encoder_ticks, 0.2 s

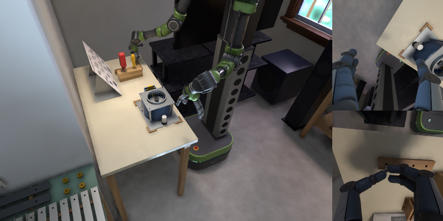R joints 41 14 56 -33 -45 -122, 424 -565 834, -1 5 -100, -17 98 5, 2, tips 0 -11 130, 12 9 131, -12 8 130. L joints 33 -6 114 42 -105 100, 402 341 1040, 0 0 -100, 50 -86 0, 126, tips 0 75 146, 12 -74 146, -12 -74 147. Torso joints 823. Base. Camera 857 1047 1867, -29 -64 -71, -91 41 1
2510,2211,2681,1673,1539,660,2,0,-11,130,12,9,131,-12,8,130,2421,1983,3346,2527,849,3188,126,0,75,146,12,-74,146,-12,-74,147,823,0,0,2048

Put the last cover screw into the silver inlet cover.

2496,2159,2825,1716,1461,593,0,0,-10,130,12,7,130,-12,8,131,2421,1983,3345,2527,849,3187,126,0,75,146,12,-74,146,-12,-74,147,823,0,0,2048
